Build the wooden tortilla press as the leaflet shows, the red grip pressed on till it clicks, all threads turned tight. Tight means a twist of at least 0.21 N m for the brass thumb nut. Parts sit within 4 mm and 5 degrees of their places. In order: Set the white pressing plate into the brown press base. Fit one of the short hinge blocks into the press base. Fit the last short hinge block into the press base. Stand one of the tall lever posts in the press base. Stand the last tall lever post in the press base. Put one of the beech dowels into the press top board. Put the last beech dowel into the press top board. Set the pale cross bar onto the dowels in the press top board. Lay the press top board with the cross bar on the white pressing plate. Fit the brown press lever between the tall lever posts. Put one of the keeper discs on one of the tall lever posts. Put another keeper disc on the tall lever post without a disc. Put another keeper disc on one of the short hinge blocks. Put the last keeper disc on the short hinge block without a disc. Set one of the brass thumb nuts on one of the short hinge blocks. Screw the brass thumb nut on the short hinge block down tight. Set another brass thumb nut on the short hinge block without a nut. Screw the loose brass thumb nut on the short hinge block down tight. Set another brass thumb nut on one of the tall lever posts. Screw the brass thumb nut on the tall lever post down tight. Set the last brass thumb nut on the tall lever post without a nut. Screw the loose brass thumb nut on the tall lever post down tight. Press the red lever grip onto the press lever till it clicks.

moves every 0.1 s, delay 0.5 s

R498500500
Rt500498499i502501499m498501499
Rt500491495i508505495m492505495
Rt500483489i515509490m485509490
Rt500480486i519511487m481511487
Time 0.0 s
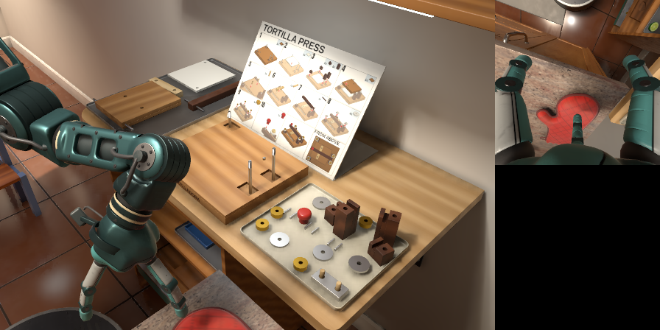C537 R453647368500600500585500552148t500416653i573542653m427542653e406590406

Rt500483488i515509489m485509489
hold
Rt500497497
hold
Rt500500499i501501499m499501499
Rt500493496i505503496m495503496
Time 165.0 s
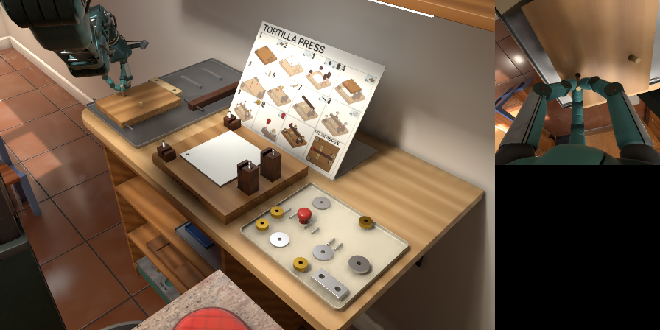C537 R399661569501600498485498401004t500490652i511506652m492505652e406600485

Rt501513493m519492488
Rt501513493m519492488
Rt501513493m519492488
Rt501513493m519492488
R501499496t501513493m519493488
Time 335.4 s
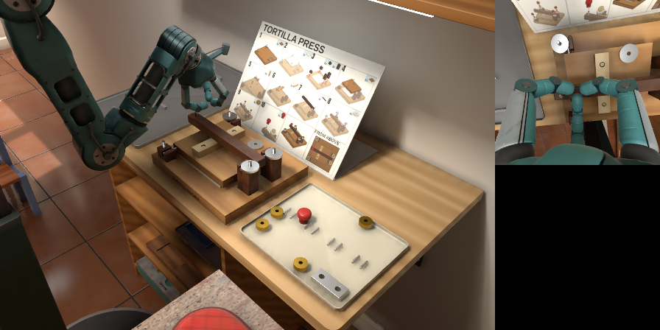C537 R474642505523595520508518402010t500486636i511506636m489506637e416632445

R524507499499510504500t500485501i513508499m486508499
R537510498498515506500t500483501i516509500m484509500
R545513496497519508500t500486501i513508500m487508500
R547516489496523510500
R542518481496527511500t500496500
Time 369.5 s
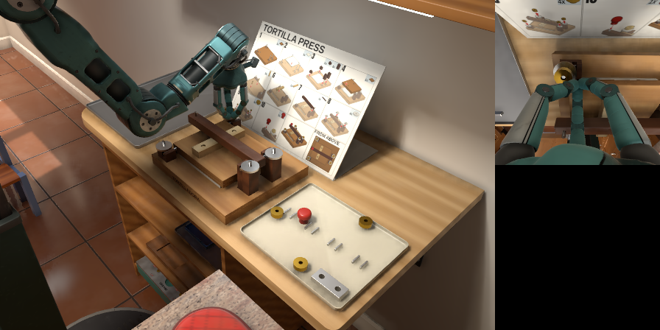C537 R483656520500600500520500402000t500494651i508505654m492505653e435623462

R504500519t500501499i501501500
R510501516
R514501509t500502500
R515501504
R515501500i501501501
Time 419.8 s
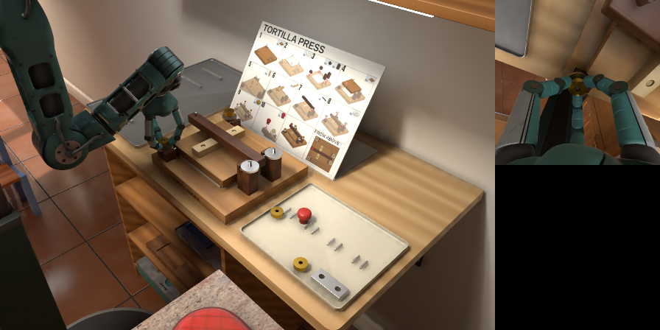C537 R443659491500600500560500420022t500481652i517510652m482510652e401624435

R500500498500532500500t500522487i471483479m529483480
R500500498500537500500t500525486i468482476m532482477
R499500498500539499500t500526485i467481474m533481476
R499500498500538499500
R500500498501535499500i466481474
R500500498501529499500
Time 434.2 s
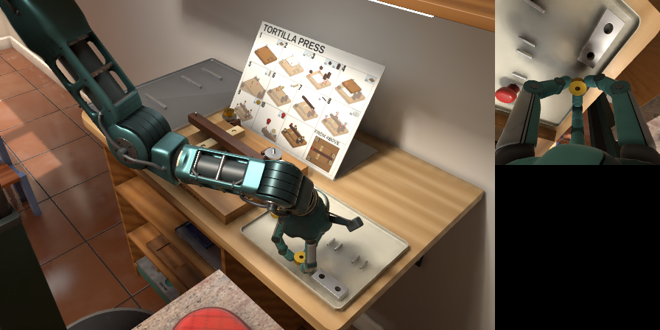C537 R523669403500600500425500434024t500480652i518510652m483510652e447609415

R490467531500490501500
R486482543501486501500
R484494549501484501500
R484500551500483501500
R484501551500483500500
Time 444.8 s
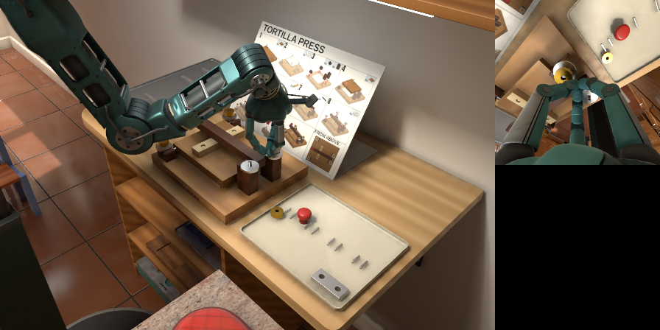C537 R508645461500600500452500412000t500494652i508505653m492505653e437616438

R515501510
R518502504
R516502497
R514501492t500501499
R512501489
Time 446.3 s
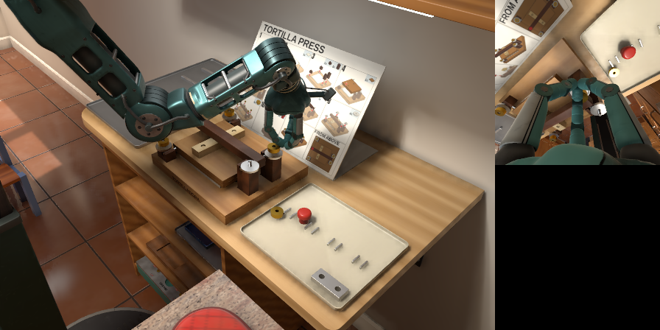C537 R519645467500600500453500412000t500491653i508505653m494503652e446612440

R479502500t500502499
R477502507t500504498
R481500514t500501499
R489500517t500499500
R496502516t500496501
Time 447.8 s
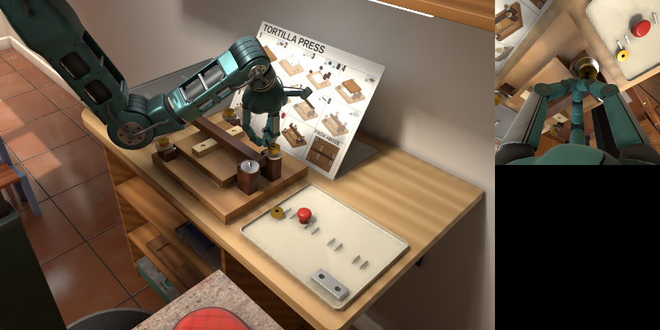C537 R507645471500600500453500412001t500489653i505503651m492505653e438616442

R510501486
R507501482m501500500
R501501478
R494501478
R488502482i498499499
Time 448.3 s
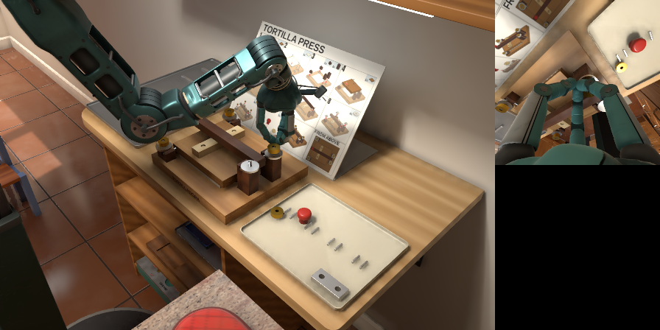C537 R516646471500600500453500412002t500489653i506503652m491505653e444613442

R485502487
R484502492m498501501
R483501493
R482502495
R479502499
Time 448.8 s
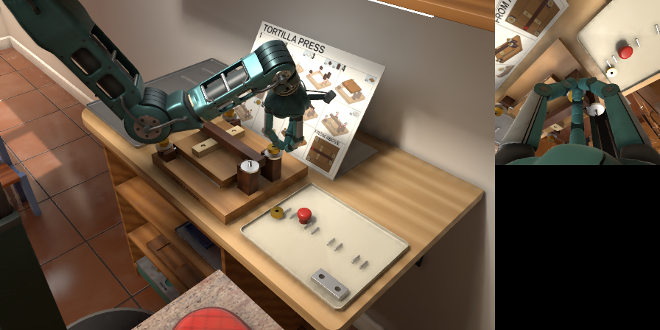C537 R519645465500600500453501412001t500489653i508505653m495503652e446612440

R477502506
R479501512
R488500512
R496502508
R501503502t500498501
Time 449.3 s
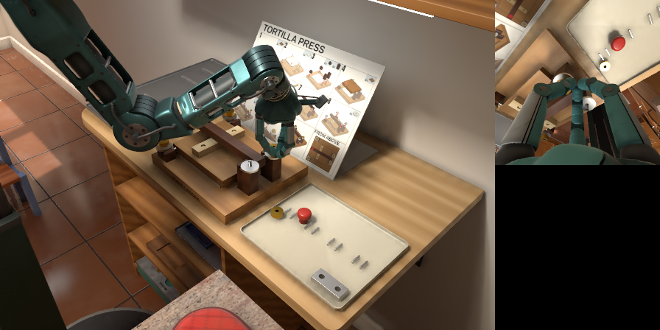C537 R514645459502600500452501412003t500488654i508505653m493504653e441615438

Rt500498501
hold
hold
R501503505
R500503509t500499501
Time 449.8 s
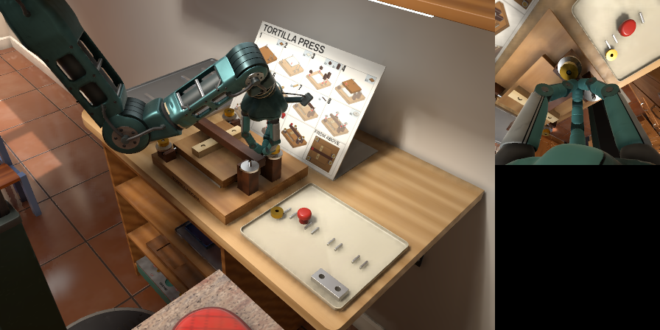C537 R506645463500600500453500412000t500493652i508505653m492504653e436617439

R500502508t500498501
hold
hold
hold
R501502505
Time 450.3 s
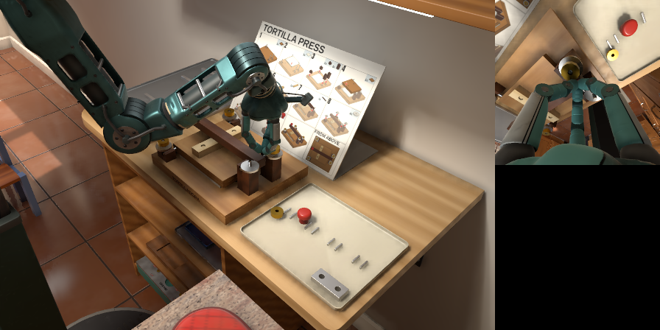C537 R507645464500600500453500412000t500494651i508505653m492505653e436617439

R501502510
R501501509
R502501505i499500500
hold
hold
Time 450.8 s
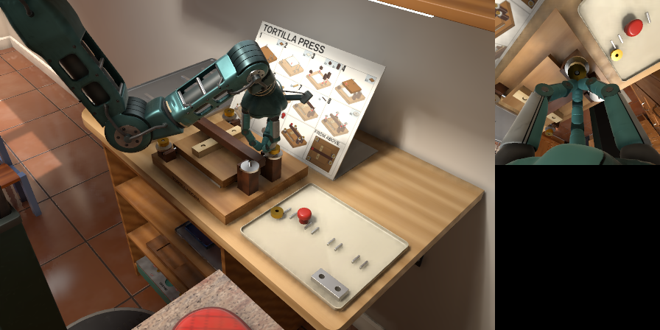C537 R507646466500600500453500412001t500493652i508505653m492505653e436617440

hold
R506501504
R509501509
R508501508
hold
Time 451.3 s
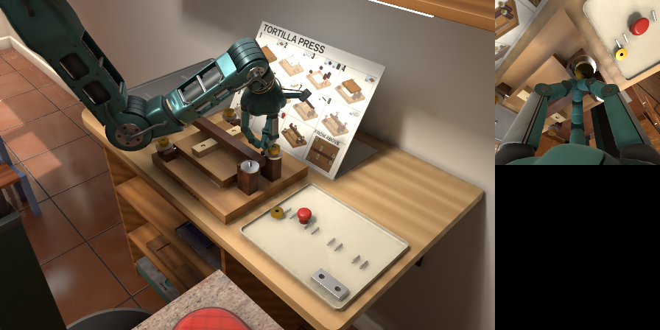C537 R506646469499600500453499412001t500491652i507504652m492505653e436617441

hold
hold
R507501498
R512501499
R511502499m502499499
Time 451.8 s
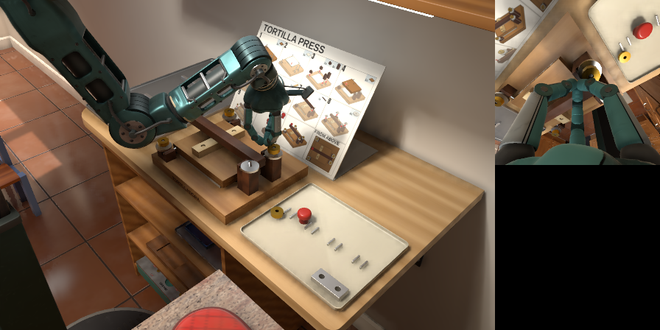C537 R508646472500600500453500412000t500491652i506503652m492505653e438616442

R506503498
hold
Ri501500501
R500502496
R505502494
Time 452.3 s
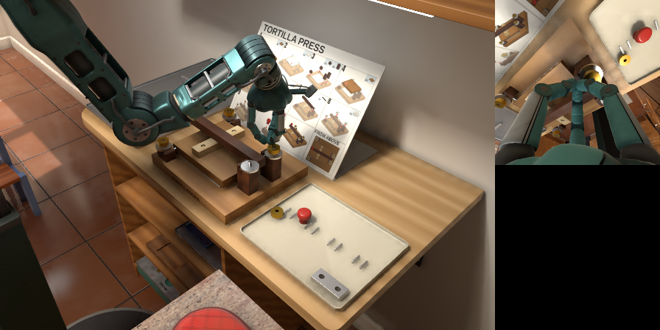C537 R510645472500600500453500412000t500491653i505503651m492505653e440615443

R509502492
R508503493
Ri501501500
hold
Rm501499499
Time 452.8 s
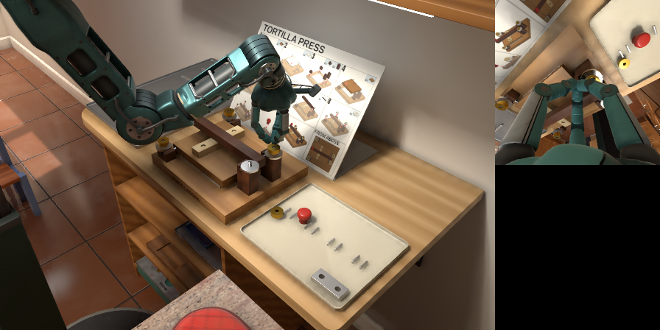C537 R512646473500600500453500412000t500491653i505503651m492505653e441614443

R498500496
R503500494
R507500491
R507500491
Rm502499499
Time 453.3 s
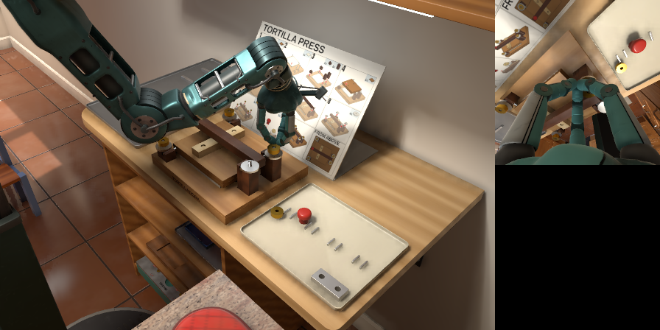C537 R515646471500600500453500412001t500491653i506504652m492505653e443613442

hold
hold
R501501492
R500500493t500496500i505503501m499501499
R499498497t500491500i510506501m493504499
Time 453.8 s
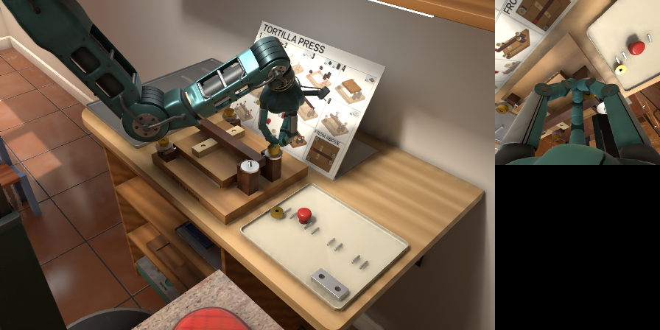C537 R517646471500600501453500412003t500491653i506504651m490506654e445612442

R496495499500497500500t500486500i514508501m487507498
R494494497500488500500t500486500i513508501m483510499
R491495492500477500500i509505500m484509499
R490499489500467500500m493504501
R490501489500463500500m501500501
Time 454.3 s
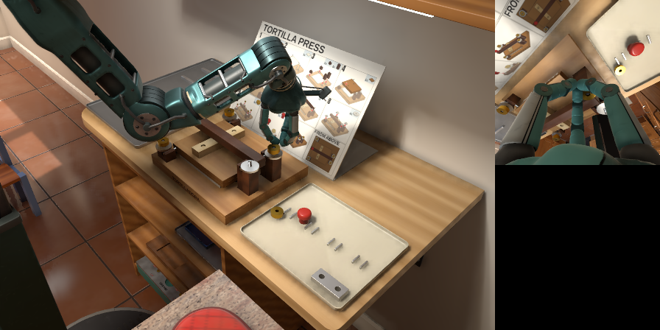C537 R517646471500600501453500412004t500490653i507504652m489506653e445612442

R492503491501470500500
R494504493501480500500m504498501
R496504496
R498504498
R498505499500500501500
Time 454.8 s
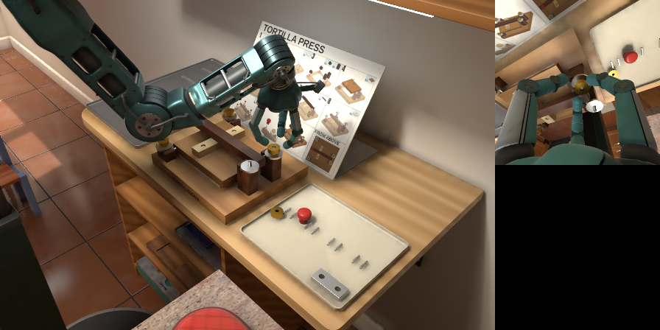C537 R514644469500600500480500402039t500473653i523513652m473516651e447611441

R499506499
R499504499
R499503498
hold
R498501499
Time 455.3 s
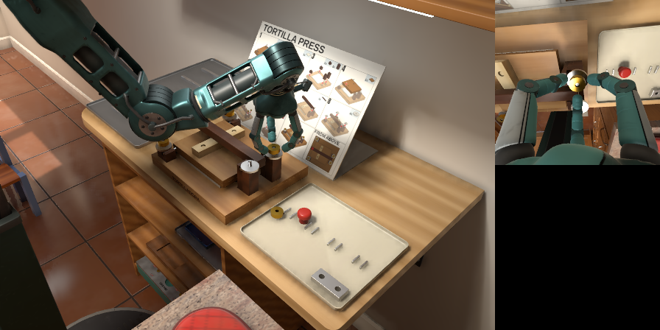C537 R512646466501600501512501401037t500473653i523513652m477514653e449610440

hold
hold
hold
R499500499t500504500i497498500m504498500
R499500500t500505500i496498500m505497500
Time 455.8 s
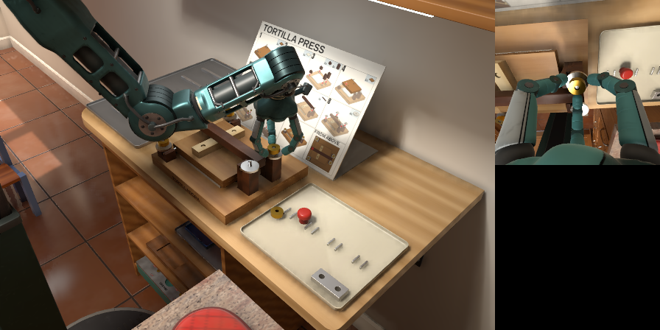C537 R513648466500600501512501401037t500473653i523513652m477513653e449610440

Rt500505500
Rt500505500i496498500m505497500
Rt500505500i496498500m501499500
R499500499500501500500t500503500i496498500
R499500499500508500500t500506497i494497497m508495496
R499501498500517500500t500516492i482490490m522488488
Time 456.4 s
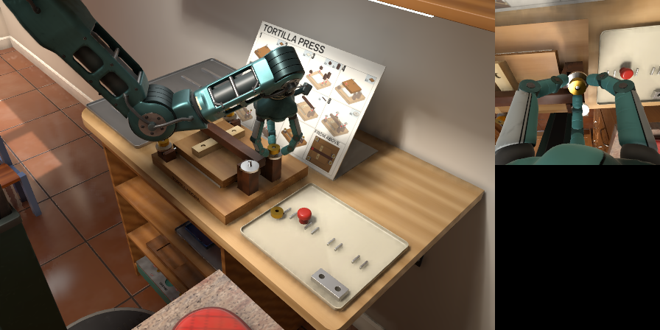C537 R512648466500600501512501401032t500476653i521512652m479512653e449610440

R498501498500527500500t500521489i476486484m529484482
R498500499500533500500
R498500499500536499500t500522488i474485483m530483480
R498499499500537499500t500524486i471484479m533481476
R498499499500538500500t500526484i468482476m536479473
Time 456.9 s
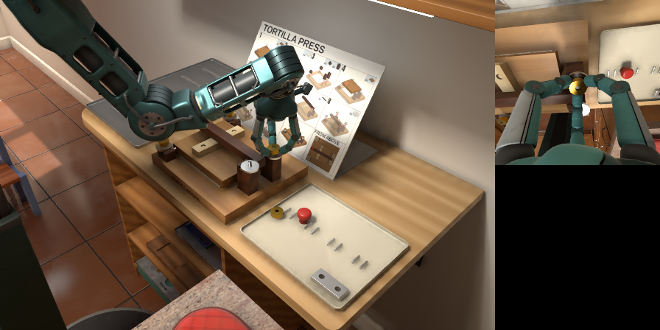C537 R513647467500600500508500400025t500480653i518510653m481511653e448610440

R497500500500537500500i469482476
R497499500500533499500
R497499500500528499500m535480474
R497499500500522500500
R497499501500516500500
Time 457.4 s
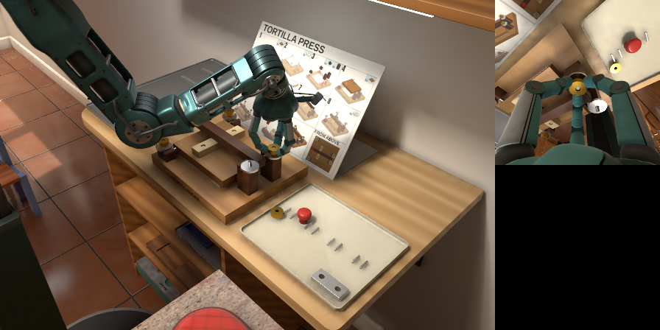C537 R513648466500600500454500411022t500482652i516510651m482510653e441615440

R497499501500510500500
Rt500525485i468483476m535480473
Ri468483476
Ri468483476m536480473
Ri468483476
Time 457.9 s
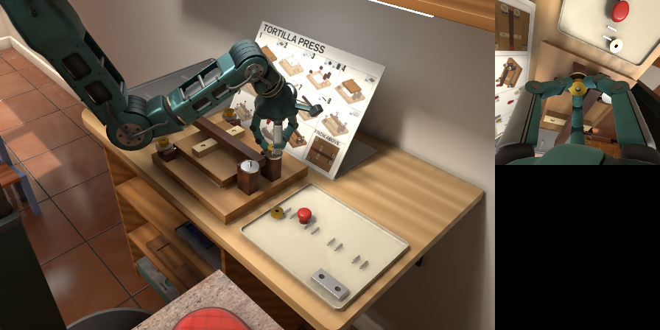C537 R513648466500600500415500447021t500483651i516509651m482510653e435617442

Ri468484476
Rt500519490i475487484m528484482
Rt500507497i491495496m511494495
Rt500499500i501500500m500500501
Rt500499500m499500500
Rt500498500i501500500m499501500
Rt500498499i500500499m498501499
Rt500495499i502501499m496502499
Rt500495500i503502499
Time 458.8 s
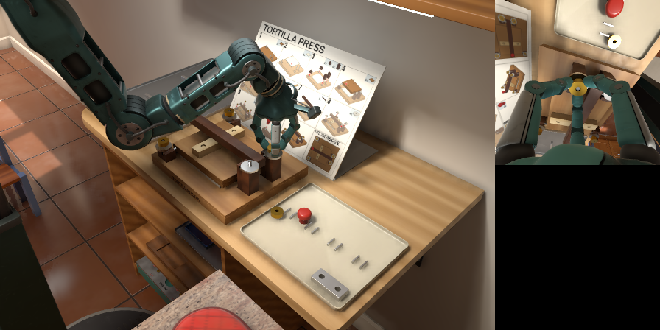C537 R513648466500600500411500454023t500482652i517510652m481511653e435617443

Rt500496501m498501500
Rt500498501i502501500
Ri500500501
hold
R499499498
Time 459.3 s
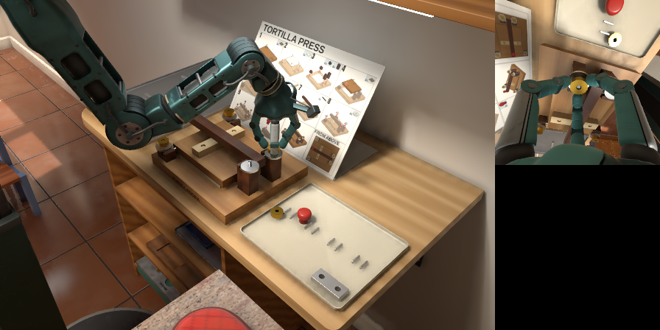C537 R513647467500600500411500455032t500477651i522512652m478513653e435617443

R499491497t500499500
R499483495501498500500
R500483485501488500500
R501490472500478500500
R503496460500469500500
R503500454500464500500
R503508453500463500500
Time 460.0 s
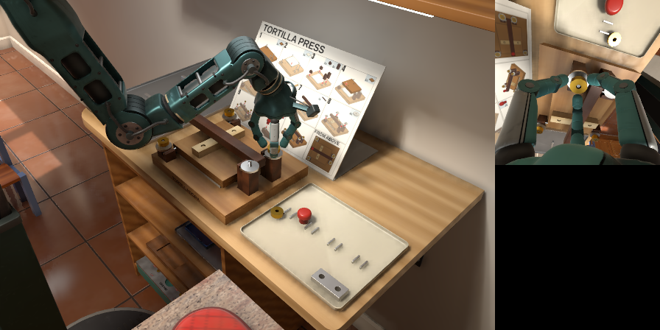C537 R512646467500600500411500455036t500474652i523513653m477513653e435617443

R502518457500466500500
R501532470500476500500
R500541484500487500500
R499542494500495500500
R498537498
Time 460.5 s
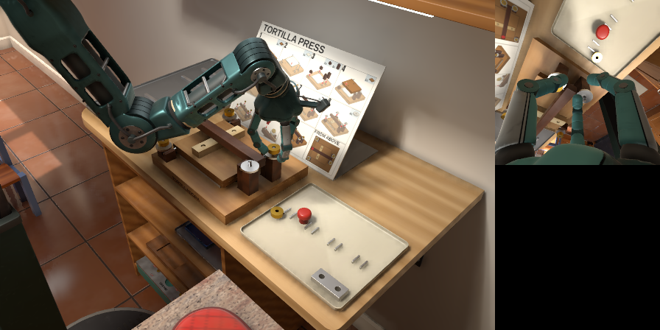C537 R513641452500600500437500423036t500474652i523513653m477513653e441615435

R498527499500500500500
R499518499
R499509499
R499505499
hold
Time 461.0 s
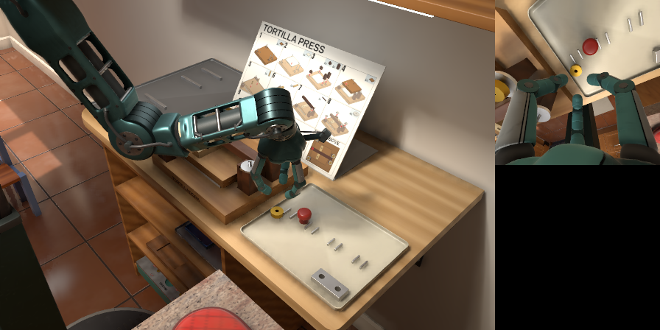C537 R515657439500600500469500405036t500474652i523513653m477513653e442614429

hold
hold
R498510500
R498518500
R498520500
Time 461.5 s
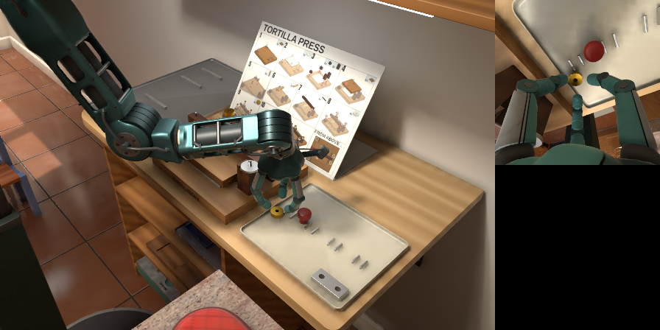C537 R515666439500600500469500405036t500474652i523513653m477513653e441614429

R499516499
R498510499
hold
hold
hold
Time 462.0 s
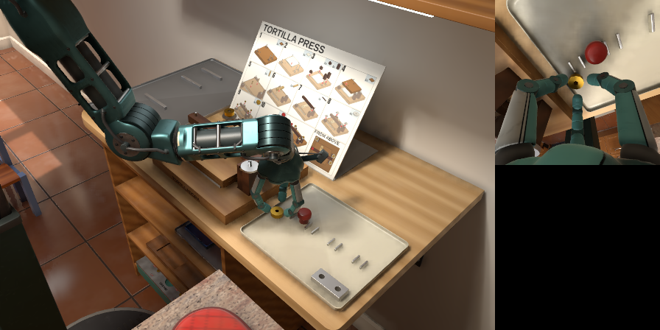C537 R514670440500600500469500405036t500474652i523513653m477513653e441615430

Rt500504500i495497500m505497500
hold
Rt500504501m505497500
Rt500504501i495497500m505497500
Rt500499500i495497500m501500500
Rt500499499i495497500m500500499
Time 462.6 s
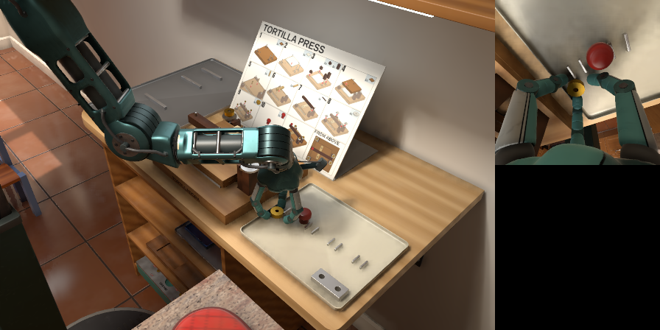C537 R514674440500600500469500405036t500474652i523513653m477513653e440615430

Rt500505498i497498498m505497497
Rt500510497i494496496m510494496
Rt500511497i493496495m511493495
hold
Rm510493495
